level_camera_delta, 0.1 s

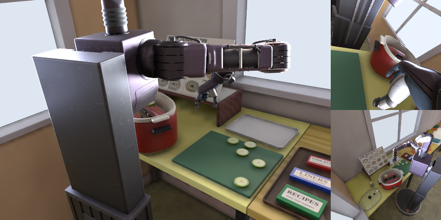R 134 463 994, -1 100 0, -100 -1 5, 39, tips 13 4 104, 12 75 105, 5 36 63, -8 34 56, -18 33 49. Base. Camera 628, -3 43 90, 100 8 0

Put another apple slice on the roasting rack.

R545529475500501499501t500499500i500501500m499500500r500500500l501500499 B500500500
